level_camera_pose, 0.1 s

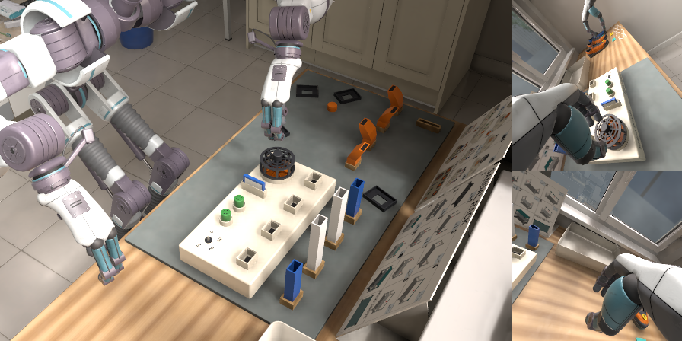R -279 842 665, 0 100 0, 67 0 -75, 45, tips 22 26 153, 30 90 155, 6 91 155. L 68 882 1118, 13 99 -6, 25 3 97, 40, tips 21 -28 153, 34 -89 154, 9 -88 154. Base. Camera 1077, 1 68 73, 100 -1 0
R430710416500600500567500425045t500500500i500500500m500500500 L517720530513599494525503597040t500500500i500500500m500500500 B500500500

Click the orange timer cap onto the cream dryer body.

R430710416499600500567500425045 L524719541512599497512502599041i500499500
